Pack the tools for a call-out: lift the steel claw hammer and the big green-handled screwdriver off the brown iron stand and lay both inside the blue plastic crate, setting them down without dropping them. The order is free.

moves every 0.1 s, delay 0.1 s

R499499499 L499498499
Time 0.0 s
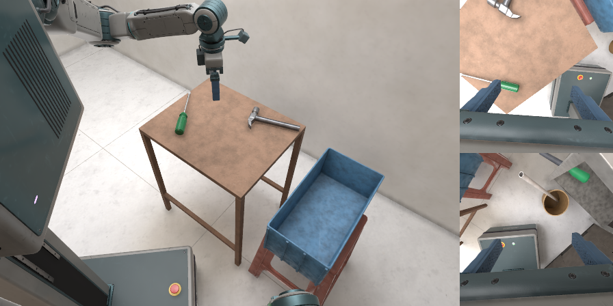C550 R522675272500600500510500400110e438652264 L486645438500600500510500400110e403610465

L497501500500498500500
L494504503500495500496
L490510506500491500500
L486514509500487500493
L483518511500483500500
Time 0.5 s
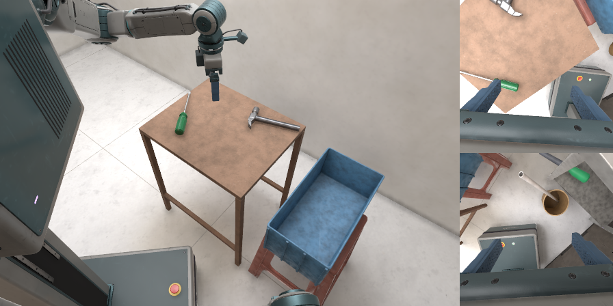C550 R522675272500600500510500400110e437652264 L485646438499600500513500401110e401608467

L481521514500480500489
L479523515500478500500
L479525515500477500497
L479525514500477500500
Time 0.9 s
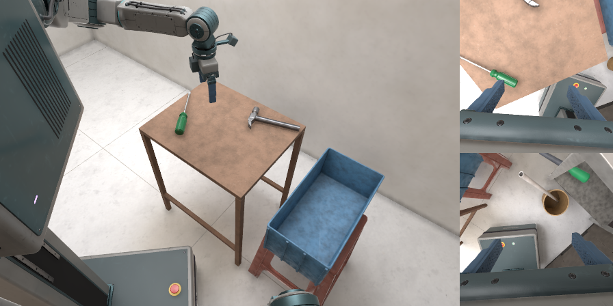C550 R522675272500600500510500400110e437652264 L480652443499600500532500405099e394597472

L479525514500477500496
L478525514500477500500
L478526515501477500497
L478526516501477500500
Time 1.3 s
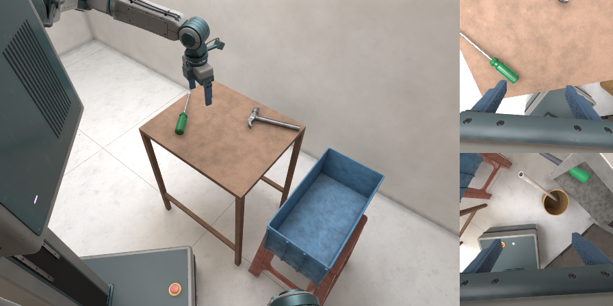C550 R522675272500600500510500400110e438652264 L472663448499600499559500419092e390586476

L478526516500477499497
L478525516500477500500
L478525515500477500496
L478525515500478500500
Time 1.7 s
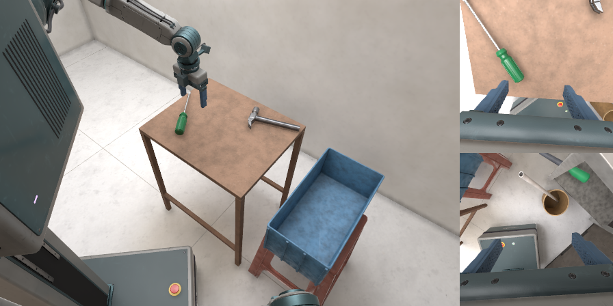C550 R522675272500600500510500400110e438652264 L465672454500600500579500438086e388578478

L478525515500478500497
L477526516500478500500
L477526516500477500497
L478524515501478500500
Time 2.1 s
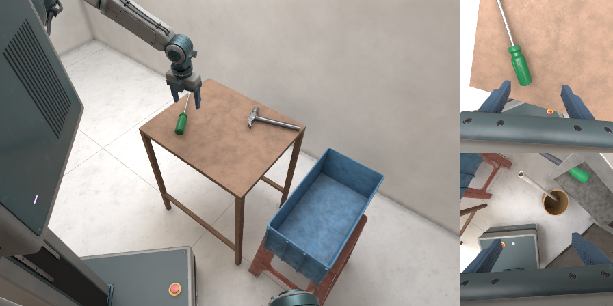C550 R522675272500600500510500400110e438652264 L459681459500600499592500461079e385577478

L480522514501479500500
L483518511500483500500
L487514509500486500500
L491509506500491500500
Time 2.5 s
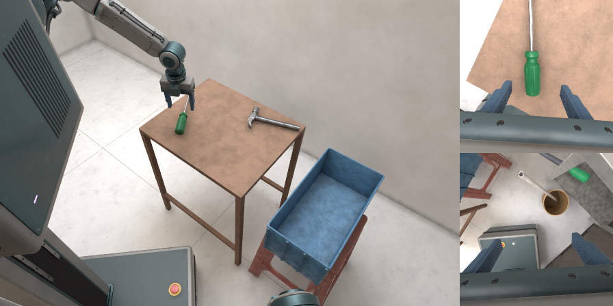C550 R522675272500600500510500400110e438652264 L452689464500600499599500484076e381580476

hold
hold
hold
hold
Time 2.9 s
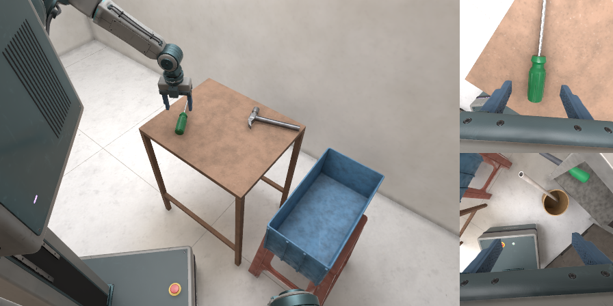C550 R522675272500600500510500400110e438652264 L450692466500600499600500492076e379581475

hold
L499498499
L499497498
hold
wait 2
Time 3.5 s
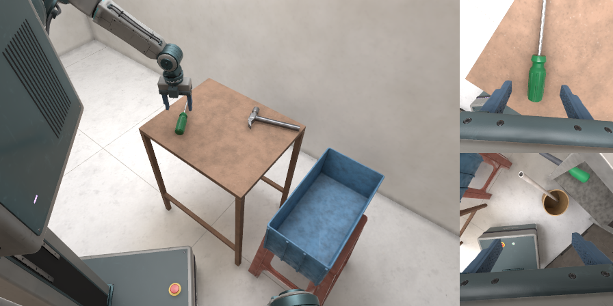C550 R522675272500600500510500400110e438652264 L450692466500600499600500492076e379581475

L499501499500500500497
L500506499500500500495
L500512499
L500516498
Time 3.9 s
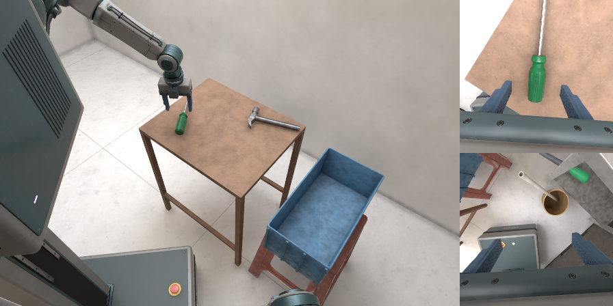C550 R522675272500600500510500400110e438652264 L450693466500600499600500492076e379582474

L500520497
L500523497501499499493
L500525497
L499525498
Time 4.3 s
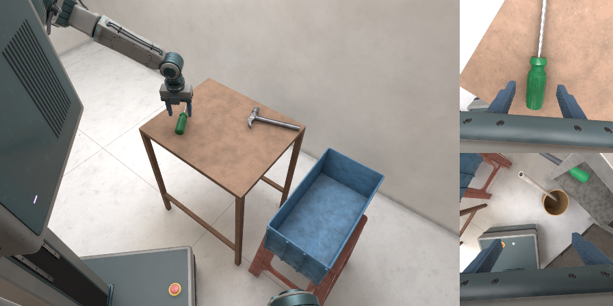C550 R522675272500600500510500400110e438652264 L450700465500600499600500493064e375595468

L500524498500500500500
L500521499500500500497
L500517500
L500512500
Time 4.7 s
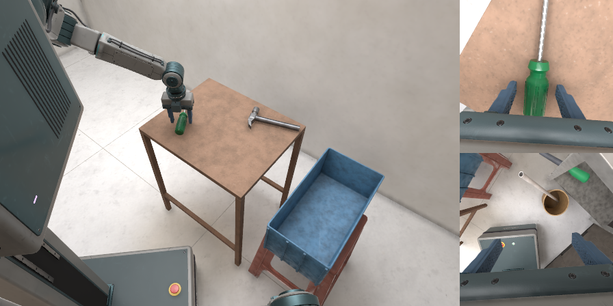C550 R522675272500600500510500400110e438652264 L450709465500600499600500493061e373606460

L500507499
hold
hold
L499498500500500500460
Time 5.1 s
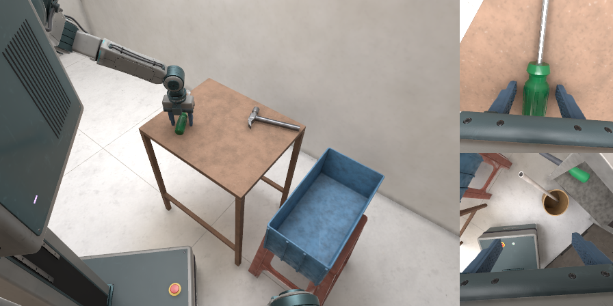C550 R522675272500600500510500400110e438652264 L450711465500600499600500493061e373610457

L499498500500500500460
L499498500500500500460
L499499499500500500460
L499499499500500500467
hold
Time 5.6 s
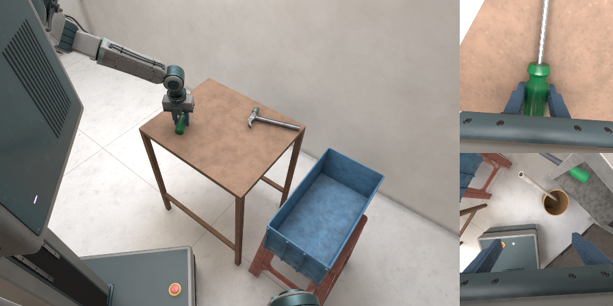C550 R522675272500600500510500400110e438652264 L450711465500600499600500493033e373610457

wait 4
L500491498
L501483497
L505471495
L510463492
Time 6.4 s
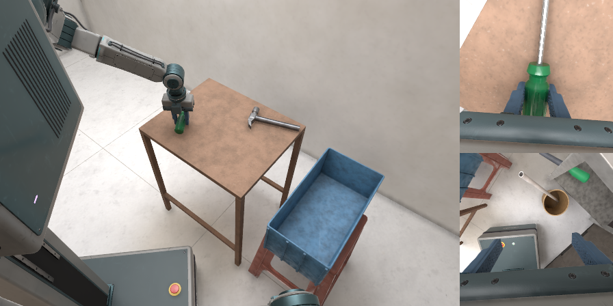C550 R522675272500600500510500400110e438652264 L450709465500600499600500493033e373608459

L518458485500502500500
L526458478500504500500
L534464472500506500500
L539471469500507500500
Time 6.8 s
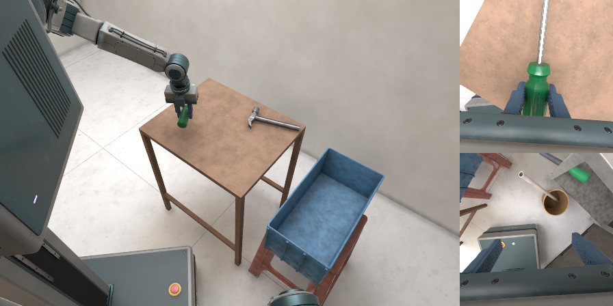C550 R522675272500600500510500400110e438652264 L457696460500600499600500490033e375600465

L543479466500508500500
L546484465500509500500
L547487464500509500500
L547489465500509500500
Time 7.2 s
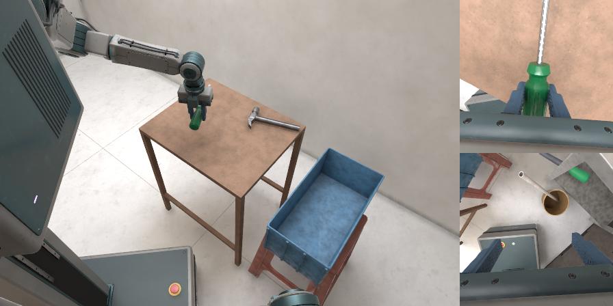C550 R522675272500600500510500400110e438652264 L471689449500600499598500481033e382614458

L548492465500509499500
L548495465500509499500
L548497465500509500500
L547498465501509500500
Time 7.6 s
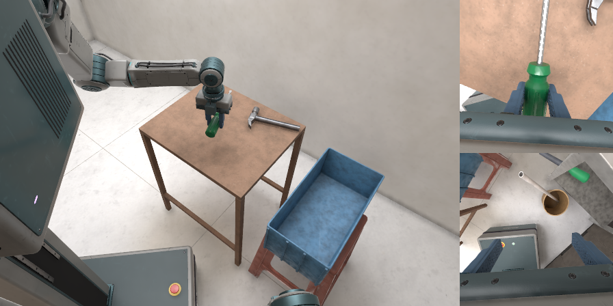C550 R522675272500600500510500400110e438652264 L487687437500600499596500471033e395633442

L547499466501509500500
L548501466501509500500
L548501467500509500500
L548501467500509499500
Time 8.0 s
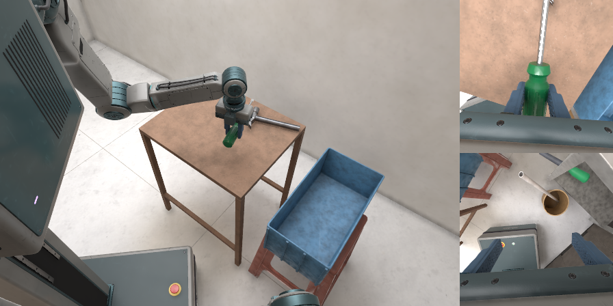C550 R522675272500600500510500400110e437652264 L501688427499600500593500462033e412645423

L547501468500509499500
L547501468500509499500
L548501468500509500500
L549501468500509500500
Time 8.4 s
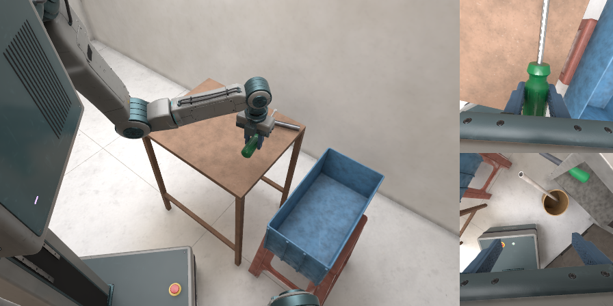C550 R522675272500600500510500400110e437652264 L519689415500600499587500451033e429648408

L550502468500509500500
L550502468500509499500
L549502469500509499500
L548502469500509499500
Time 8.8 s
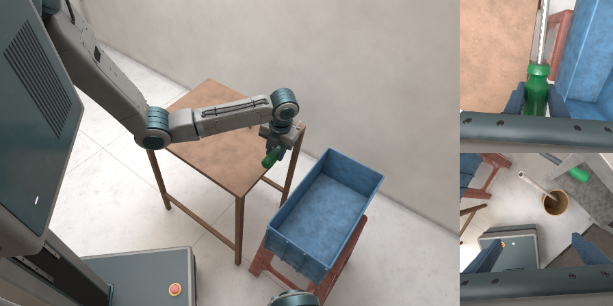C550 R522675271500600500510500400110e437652264 L536691404499600499582500442033e445646395

L548502471500509499500
L548502471500509499500
L548502471500509499500
L547501470500509499500
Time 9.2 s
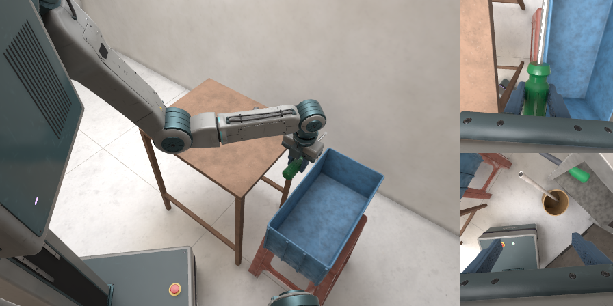C550 R522675271500600500510500400110e437652264 L552692394499600499575500434033e461640387

L545500472501507500500
L541499474500505500500
L534499479500503499500
L525500484
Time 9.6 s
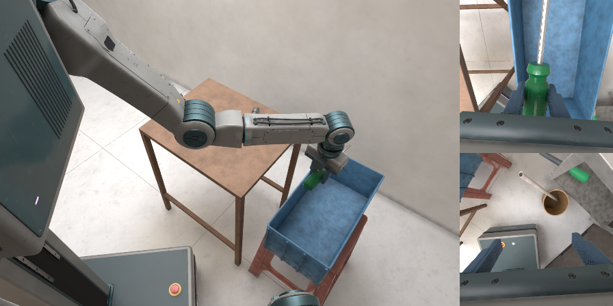C550 R522675271500600500510500400110e437652264 L567693385499600500570501428033e476628381

L514500491
hold
hold
L499497500
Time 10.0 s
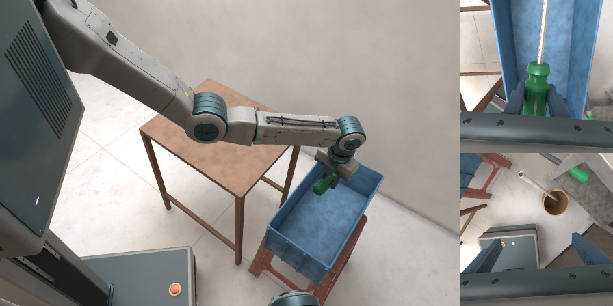C550 R522675271500600500510500400110e437652264 L573694381500600500569500428033e484622380

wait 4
L499498501
hold
hold
hold
L499499500
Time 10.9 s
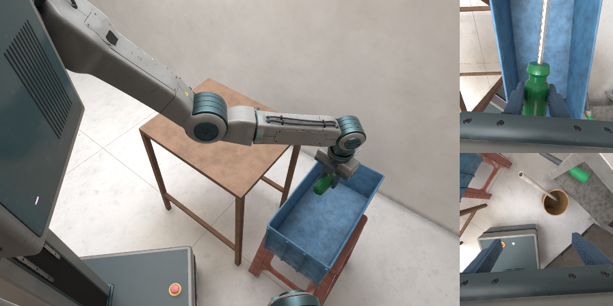C550 R522675271500600500510500400110e437652264 L573694382500600500569500428033e484622380

R499503500e502504500 L499502500e503501501
R499510500e502511500 L499509500e503508501
R499519500e501519500 L499518500e503516501
R499527500e500524500 L499526500e504520501
R500530500e500526500 L499529500e504522501
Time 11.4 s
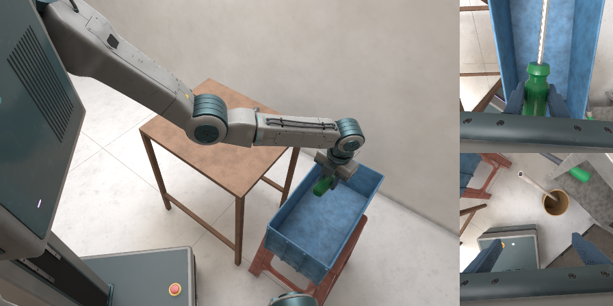C550 R522678271500600500510500400110e437655264 L573696382500600499569500428033e484624380

R499529500e500526500 L499527500e503523501
R499526500e501526500 L499525500e502524500
R499525500e501526500 L498524500e502524500
R499524500e502526500 L498523500e502523500
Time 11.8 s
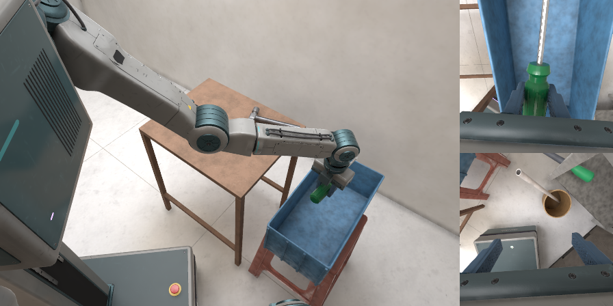C550 R522689271500600500510500400110e437664264 L573707382500600499569500428033e484632380

R499524500e502525500 L499523500e503523500
R499523500e502526500 L499523500e503523500
R499523500e502526500 L499523500e503523500
R499520500e503525500 L499519500e501525500
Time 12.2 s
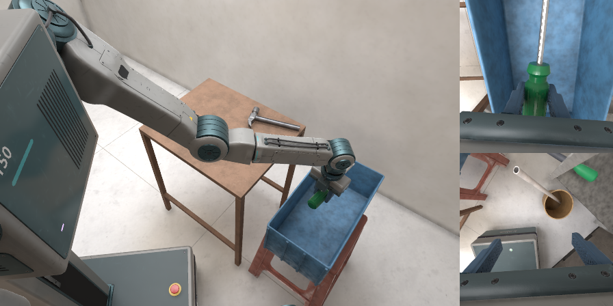C550 R522697271500600500510500400110e437672264 L573716382500600500569500428033e484641380

R499513500e504520500 L499512500e501520500
hold
hold
hold
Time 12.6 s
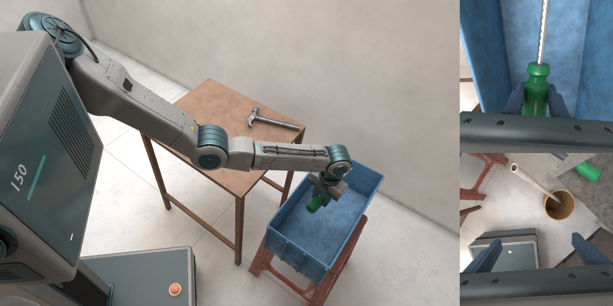C550 R522703271500600500510500400110e437680264 L573721382500600500569500428033e484649380

hold
hold
R500501500 L499500500
R499507500e501508500 L499506500e502506500
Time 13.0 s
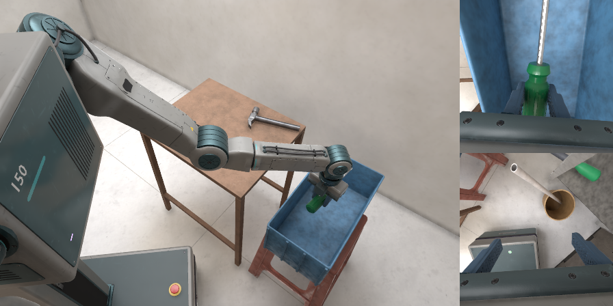C550 R522703271500600500510500400110e437680264 L573721382500600500569500428033e484649380

R499515500e501516500 L499514500e502514500
R499524500e501524500 L499523500e503521500
R500530500e500526500 L499529500e504522501
R500529500e500526500 L499529500e504522501
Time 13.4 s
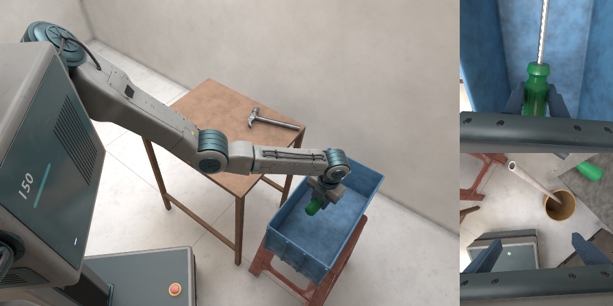C550 R522709271500600500510500400110e437684264 L573727382500600500569500428033e484653380

R499527500e500526500 L499526500e503523501
R499524500e501526500 L499523500e502524500
R499524500e501526500 L499523500e502524500
R499524500e501526500 L499523500e502524500
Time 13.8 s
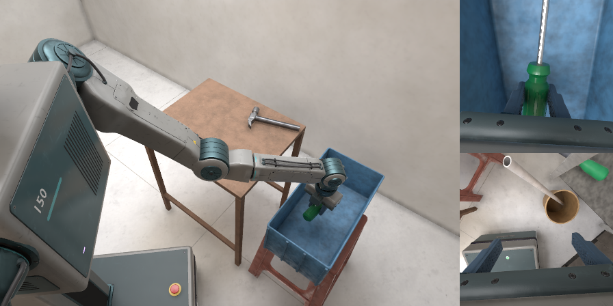C550 R522718271500600500510500400110e437692264 L573737382500600500569500428033e484661380

R499524500e501526500 L499524500e502524500
R499525500e501526500 L499524500e502524500
R499525500e501526500 L499524500e502524500
R499523500e502526500 L499522500e502524500
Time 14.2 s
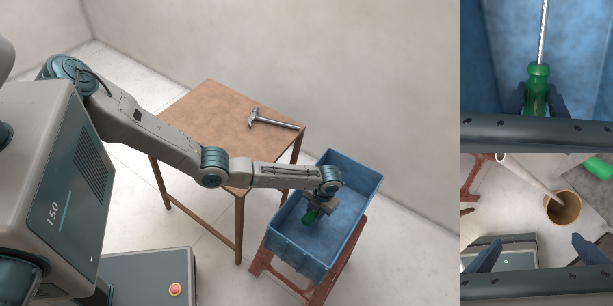C550 R522727271500600500510500400110e437701264 L573745382500600500569500428033e484670380

R499517500e504525500 L499516500e501525500
R500509500e504517500 L499508500e501516500
hold
hold
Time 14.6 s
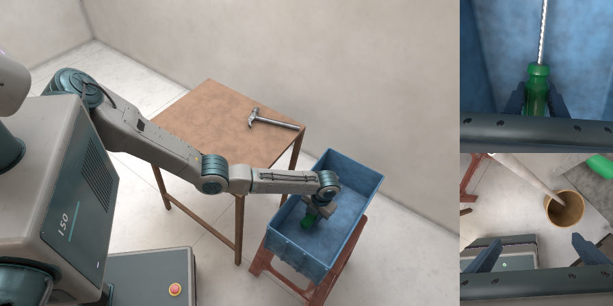C550 R522733271500600500510500400110e437709264 L573751382500600499569500428033e484678380

hold
hold
hold
L499500500
L499501500
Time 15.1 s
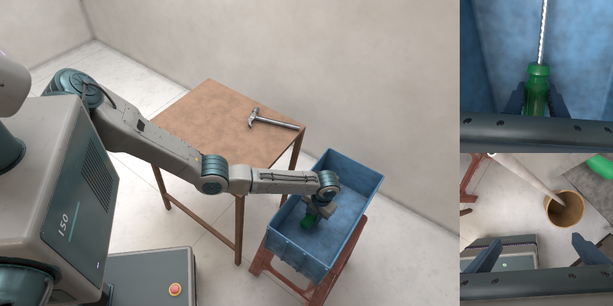C550 R522733271500600500510500400110e438709264 L573751382500600500569500428033e484679380

L499502500
L499503500
L499502501
L499502501
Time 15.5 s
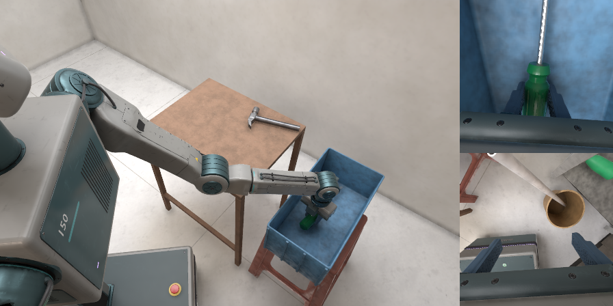C550 R522733271500600500510500400110e438710264 L573753382500600500569500428033e484678380

L499501500
L499501500
L499500500
L499500501
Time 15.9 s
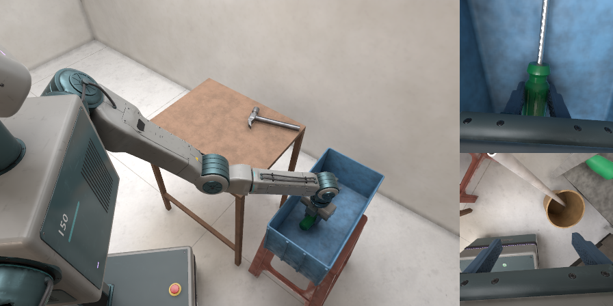C550 R522733271500600500510500400110e438710264 L573754382500600500569500428033e484678380

L499501501
L500501500
L500501500
R499499500 L500500500
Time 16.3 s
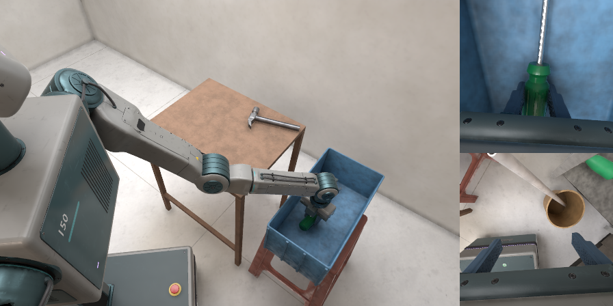C550 R522733271500600500510500400110e438710264 L573754382500600499569500428033e485678380

L499500500
L499501500
L499502499
L499498500
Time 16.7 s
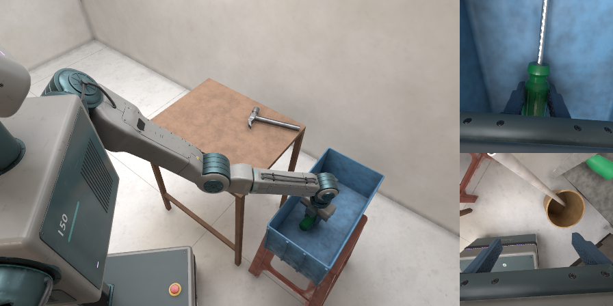C550 R522733271500600500510500400110e437710264 L573755382500600499569500428033e485677380

hold
hold
hold
hold
hold
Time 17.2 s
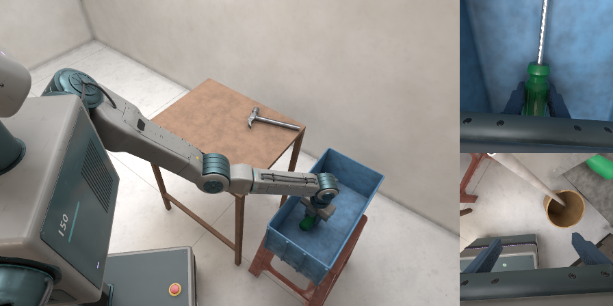C550 R522733271500600500510500400110e437710264 L573755382500600499569500428033e485678380

L499499500500500500517
L499499499
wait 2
L499498500
hold
L499497500
L499492500
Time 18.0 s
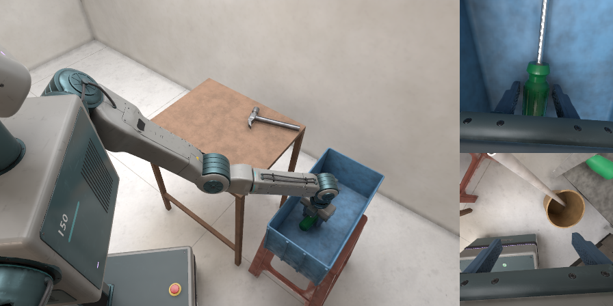C550 R522733271500600500510500400110e437710264 L573755382500600499569500428050e485678380

L499484501
L499474501
L499465500
L499456499
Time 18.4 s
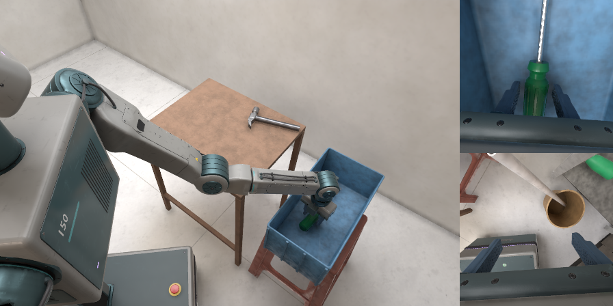C550 R522733271500600500510500400110e437710264 L573751382500600499569500428050e484679380

L499448499
L499444499
L499443499
L499447500
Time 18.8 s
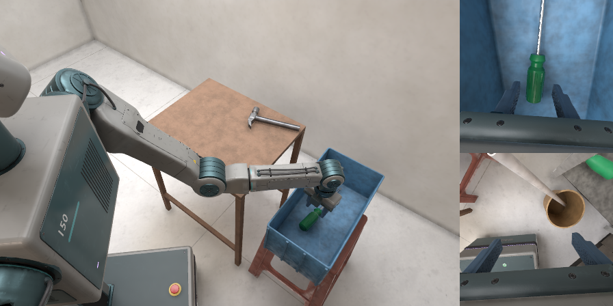C550 R522733271500600500510500400110e437710264 L573735382500600499569499428050e482681379

L499452500
L499461501
L499470501
L499481501
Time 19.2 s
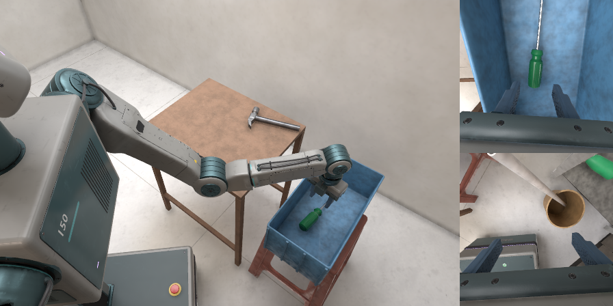C550 R522733271500600500510500400110e437710264 L572719381500600499569499428050e483679378

hold
hold
hold
L499492502
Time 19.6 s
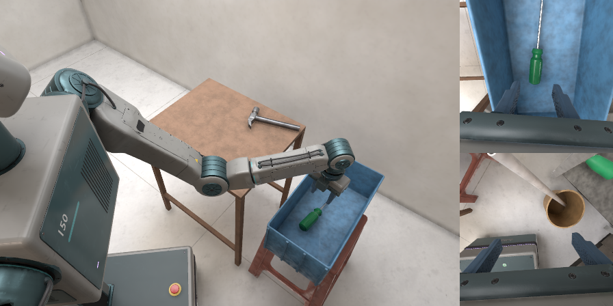C550 R522733271500600500510500400110e437710264 L572714382500600499569500428050e484678378

L499484507
L497476518500502500500
L495472529500506500500
L492474541500511500500
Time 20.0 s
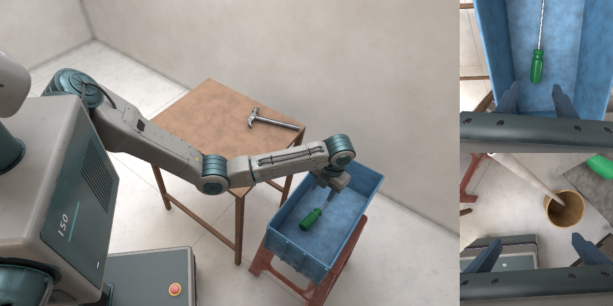C550 R522733271500600500510500400110e437710264 L572711384500600500569500427050e485678380

L490478549500516500500
L487484553500519500500
L485487554500521500500
L483490554500521500500
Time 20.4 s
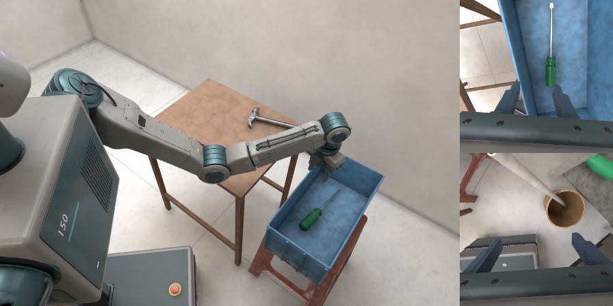C550 R522733271500600500510500400110e437710264 L570704397500600500559500419050e485677390

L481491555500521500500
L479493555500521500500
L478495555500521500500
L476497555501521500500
